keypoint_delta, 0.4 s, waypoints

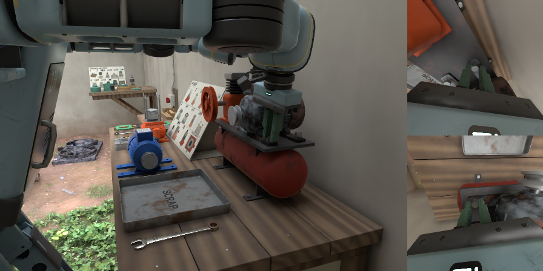R 160 189 692, -5 99 16, -49 -17 86, 17. L 182 187 881, 5 99 -16, 90 -11 -43, 19. Base. Camera 378, -1 26 97, 100 2 0

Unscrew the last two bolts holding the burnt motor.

R500501499508502496491499506 L500501501507500500493500496 B500500500
